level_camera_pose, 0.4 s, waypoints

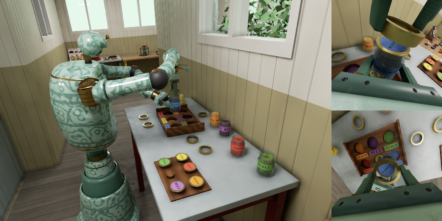R 28 400 1219, 4 99 12, 16 11 -98, 70. L 27 492 1224, 85 34 -40, -42 0 -91, 67. Base. Camera 662, -2 40 92, 100 6 0
R507600555504599512516511402070 L507623556585534460458500409067 B500500500

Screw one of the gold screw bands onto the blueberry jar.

R507601555505599511515511402060 L506623556585534460458500409055
